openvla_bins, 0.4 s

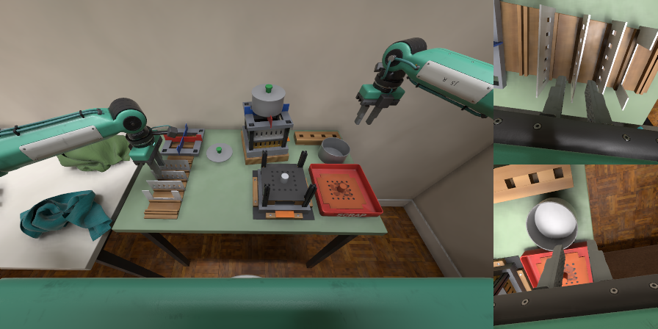R 413 -155 635, 0 64 77, 100 1 -1, 30. L -304 8 623, 0 64 77, -2 77 -64, 26. Base. Head 0 50. Camera 574, 0 -64 -77

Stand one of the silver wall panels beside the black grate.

128 128 128 128 128 128 69 128 141 145 128 128 128 60 128 128 128 128 128
